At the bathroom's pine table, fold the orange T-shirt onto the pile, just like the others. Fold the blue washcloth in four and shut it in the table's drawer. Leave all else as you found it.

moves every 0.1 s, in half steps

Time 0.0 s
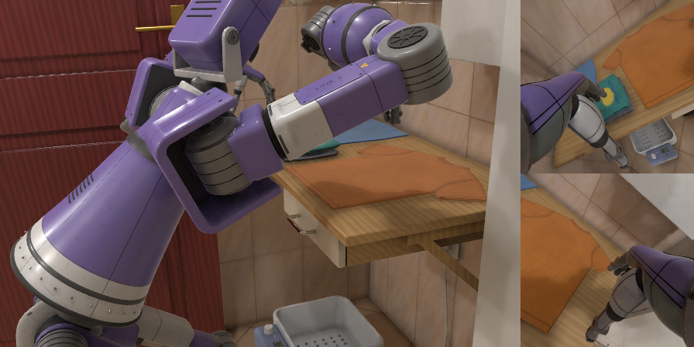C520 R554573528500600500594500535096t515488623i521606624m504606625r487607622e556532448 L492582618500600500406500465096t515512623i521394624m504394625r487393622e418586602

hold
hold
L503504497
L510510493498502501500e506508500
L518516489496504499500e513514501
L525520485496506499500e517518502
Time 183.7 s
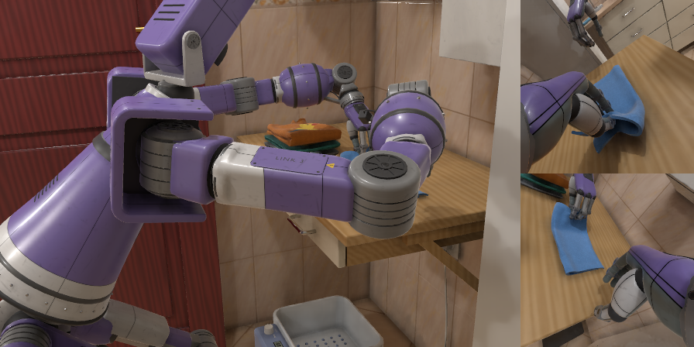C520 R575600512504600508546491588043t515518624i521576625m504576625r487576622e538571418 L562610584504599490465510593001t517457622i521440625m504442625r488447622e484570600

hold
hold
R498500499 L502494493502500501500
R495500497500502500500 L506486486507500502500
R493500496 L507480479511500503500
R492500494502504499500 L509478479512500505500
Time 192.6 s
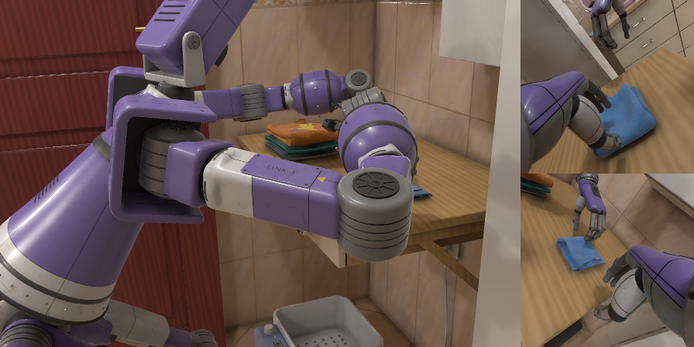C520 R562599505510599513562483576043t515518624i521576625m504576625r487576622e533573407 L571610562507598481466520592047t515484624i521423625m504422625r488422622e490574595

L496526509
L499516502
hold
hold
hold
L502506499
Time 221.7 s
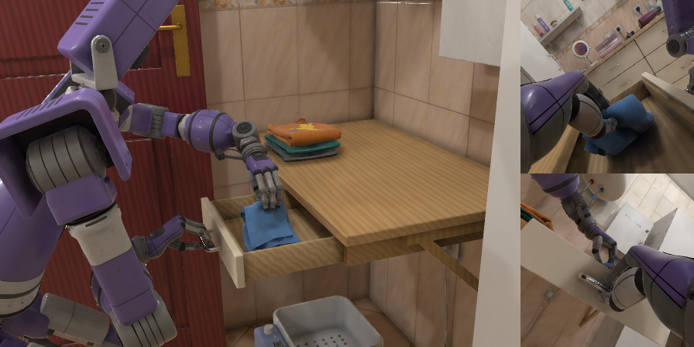C520 R462643534582551526548414515000t516540623i522550624m504549624r487551623e443639449 L498626544515587454474549584007t518460622i521437626m504439626r487444622e420588615

L496510507505500503500
L495514512507500502500
L496516516509500502500
L495520518511500503500
L493522519511500503500
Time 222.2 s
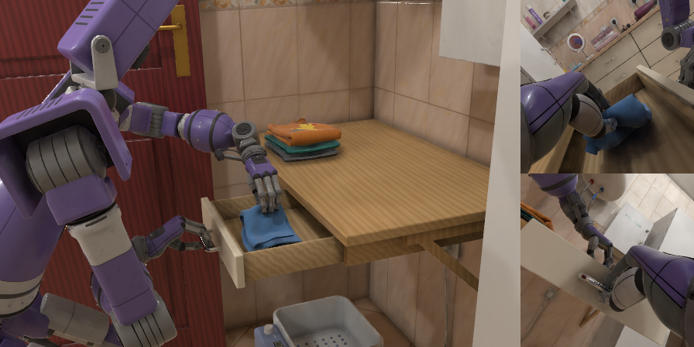C520 R462643534582551526548414515000t516540623i522550624m504549624r487551623e443639449 L497630548512591460473542587007t518461623i521437626m504439625r487444622e420587615

L492524517511500503500
L494526514512500505500
L495524512512500505500
L495524512513500503500
L497524511511500503500
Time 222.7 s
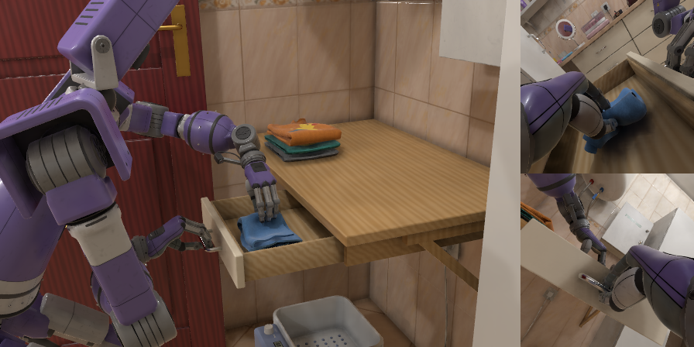C520 R462643534582551526548414515000t516540623i522550624m504549624r487551623e443639449 L495637552509595470472531591008t518461623i521438625m504439625r487444622e420587616

L498522507509500504500
L497518505509500504500
L497514503509500502500
L498508501
L500502500
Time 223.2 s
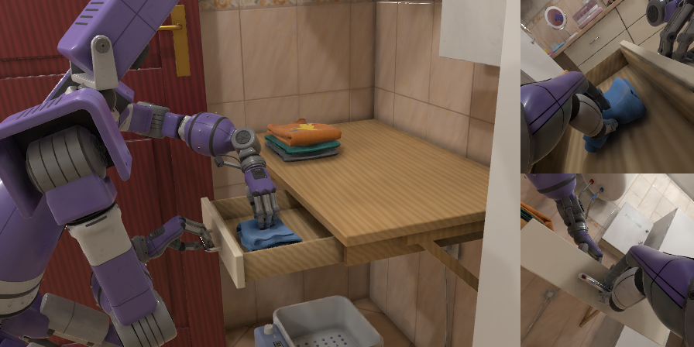C520 R462643534582551526548414515000t516540623i522550624m504549624r487551623e443639449 L495641554507597477471524593008t518462623i521438625m504439625r487444622e421587615

hold
hold
L498500501
L499502502t499488495i500510497m500504498r500499500
L499500504502500501500t497501499i500502499m500499499r500493500
L499500504505500503500t497507501i500499500m500498500
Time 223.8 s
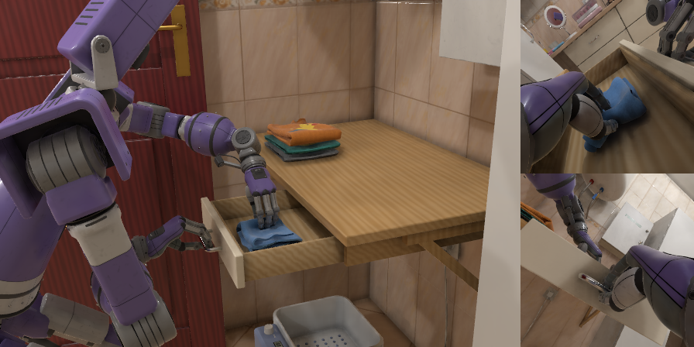C520 R462643534582551526548414515000t516540623i522550624m504549624r487551623e443639449 L495641554507597478471523593012t518464623i521438625m504438625r487440622e421587615

L497498505t496513501i500493500m500492500r500489500
L497498505504502501500t497508501i500497500m500496500r500496500
L499498504504500501500t497512500i500492500m500491500r500492500
L499500502504500501500t499503500i500498500m500498500r500498500
L497500503504500501500t500506500i500493500m500494500r500493500
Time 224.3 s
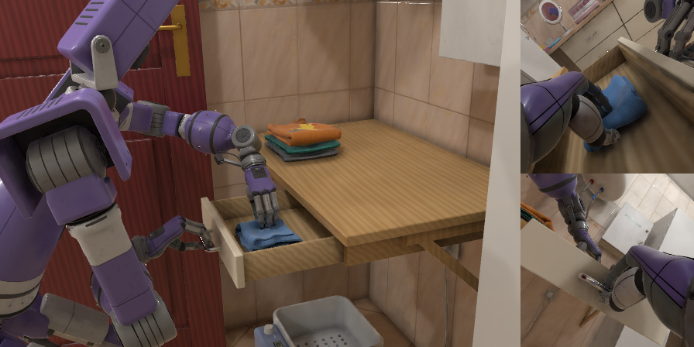C520 R462643534582551526548414515000t516540623i522550624m504549624r487551623e443639449 L494641556506598482471519594033t514478624i521430625m504430625r487431622e421586615

L497498503505500503500t501501500i500498500m500498500r500497500
L499494504505500503500t501506500i500493500m500493500r500492499
L499492504504500501500t501502500i500498500m500498500r500497499
L499484502t500506500i500494500m500494500r500494500
L497474503e499482504
